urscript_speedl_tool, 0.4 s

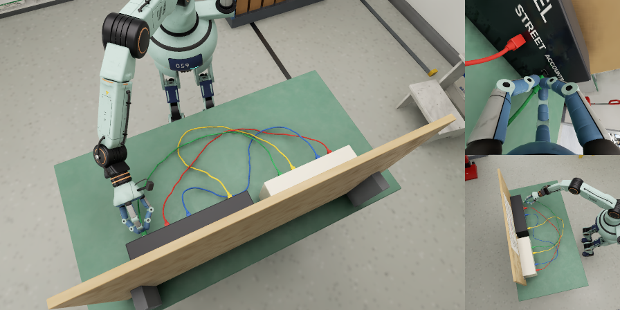R -245 931 172, 39 41 -82, -72 -42 -55, 4, tips 0 -14 146, 2 1 144, -11 8 146. Base. Camera 1018, 4 91 42, 100 -4 0

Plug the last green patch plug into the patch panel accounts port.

speedl(in_tool([0.009, 0.005, 0.022, 0.00, 0.00, 0.00]), a=5)
rq_move(255)
set_thumb([0.000, 0.002, -0.004])
set_index([0.003, 0.002, 0.003])
set_middle([0.000, -0.003, 0.000])
set_base([0.000, 0.000, 0.000])
